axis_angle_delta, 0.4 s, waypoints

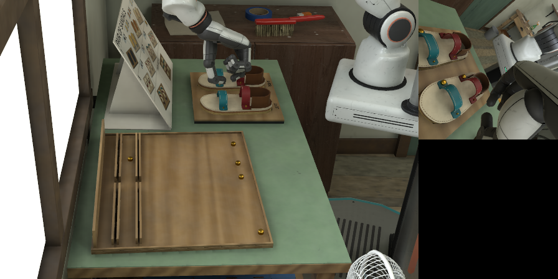R 455 259 119, -21 18 -96, -67 -74 1, 4, tips 24 48 155, 25 86 157, 9 62 105, -14 58 93, -31 55 85. Base. Camera 86 1765 923, 23 -81 -54, -96 -29 4

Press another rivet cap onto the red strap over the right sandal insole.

position: -6.4 15.4 -0.8; rotation: 0.19 0.26 0.95 16.4; gripper: 0.4; thumb: 0.0 0.1 0.0; index: 0.0 0.0 0.0; middle: 0.0 0.0 0.0; ring: 0.0 0.0 0.0; little: 0.0 0.0 0.0
base: 0.0 0.0 0.0
